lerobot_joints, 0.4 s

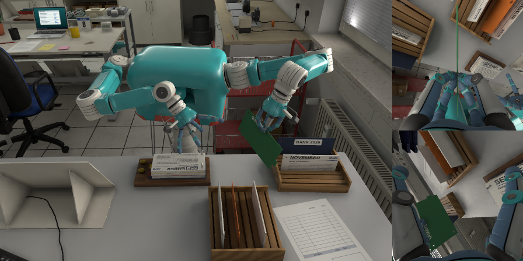R joints 92 17 -59 99 -111 65 86, 405 173 959, 21 65 -73, -92 -11 -37, 126, tips 0 -95 108, 94 0 109, 0 95 109, -94 0 109. L joints 90 104 -68 112 -53 90 25, 365 384 1001, -2 -30 -95, 99 -12 1, 1, tips 0 7 123, 8 0 123, 0 -8 122, -7 0 122. Torso joints 321. Base. Camera 1230 325 1583, -80 -17 -57, -19 98 -2
{"right_j1.pos": 91.8, "right_j2.pos": 17.5, "right_j3.pos": -59.1, "right_j4.pos": 98.6, "right_j5.pos": -110.5, "right_j6.pos": 65.4, "right_j7.pos": 85.7, "right_grip.pos": 100, "right_thumb_x.pos": 0.0, "right_thumb_y.pos": -94.6, "right_thumb_z.pos": 107.5, "right_index_x.pos": 93.8, "right_index_y.pos": 0.0, "right_index_z.pos": 109.5, "right_middle_x.pos": 0.0, "right_middle_y.pos": 95.3, "right_middle_z.pos": 108.7, "right_ring_x.pos": -94.3, "right_ring_y.pos": 0.0, "right_ring_z.pos": 109.2, "left_j1.pos": 90.3, "left_j2.pos": 103.8, "left_j3.pos": -67.7, "left_j4.pos": 111.9, "left_j5.pos": -52.6, "left_j6.pos": 90.4, "left_j7.pos": 25.4, "left_grip.pos": 1, "left_thumb_x.pos": 0.0, "left_thumb_y.pos": 7.3, "left_thumb_z.pos": 122.7, "left_index_x.pos": 7.6, "left_index_y.pos": 0.0, "left_index_z.pos": 122.7, "left_middle_x.pos": 0.0, "left_middle_y.pos": -7.6, "left_middle_z.pos": 122.3, "left_ring_x.pos": -7.5, "left_ring_y.pos": 0.0, "left_ring_z.pos": 122.2, "t1.pos": 321.3, "forward.pos": 0.0, "left.pos": 0.0, "turn_left.pos": 0.0}

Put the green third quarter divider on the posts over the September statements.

{"right_j1.pos": 86.3, "right_j2.pos": 16.5, "right_j3.pos": -59.0, "right_j4.pos": 95.4, "right_j5.pos": -110.5, "right_j6.pos": 51.1, "right_j7.pos": 65.4, "right_grip.pos": 100, "right_thumb_x.pos": 0.0, "right_thumb_y.pos": -94.8, "right_thumb_z.pos": 107.1, "right_index_x.pos": 95.1, "right_index_y.pos": 0.0, "right_index_z.pos": 108.3, "right_middle_x.pos": 0.0, "right_middle_y.pos": 95.2, "right_middle_z.pos": 108.8, "right_ring_x.pos": -94.8, "right_ring_y.pos": 0.0, "right_ring_z.pos": 108.9, "left_j1.pos": 93.0, "left_j2.pos": 91.2, "left_j3.pos": -69.2, "left_j4.pos": 109.7, "left_j5.pos": -49.4, "left_j6.pos": 81.8, "left_j7.pos": 5.0, "left_grip.pos": 0, "left_thumb_x.pos": 0.0, "left_thumb_y.pos": -2.4, "left_thumb_z.pos": 117.0, "left_index_x.pos": -7.2, "left_index_y.pos": 0.0, "left_index_z.pos": 114.0, "left_middle_x.pos": 0.0, "left_middle_y.pos": 5.9, "left_middle_z.pos": 113.8, "left_ring_x.pos": 5.5, "left_ring_y.pos": 0.0, "left_ring_z.pos": 114.0, "t1.pos": 321.1, "forward.pos": 0.0, "left.pos": 0.0, "turn_left.pos": 0.0}
